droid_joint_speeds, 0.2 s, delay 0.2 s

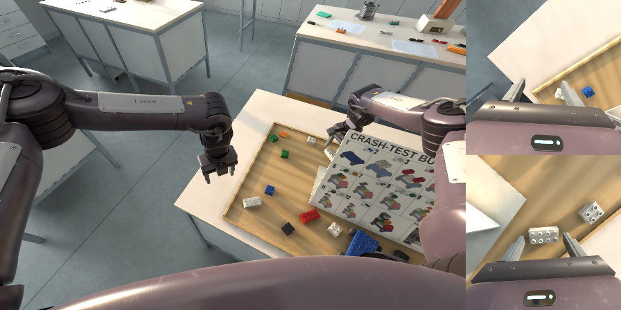R joints 85 46 -124 44 -59 24 -6, 547 -515 46, 0 0 -100, 98 19 0, 79. L joints 96 8 -112 90 -69 6 6, 451 -14 127, 0 0 -100, 24 -97 0, 74. Torso joints 885. Base. Head -8 54. Camera 130 -14 687, 58 -8 -81, -14 -99 0

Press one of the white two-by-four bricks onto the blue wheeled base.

[-0.06, -0.05, 0.00, -0.08, 0.04, 0.02, 0.02, 0.54, 0.00, 0.00, 0.00, 0.00, 0.00, 0.00, 0.00, 0.33, 0.000, 0.000, 0.000, 0.00, 0.00, 0.00]
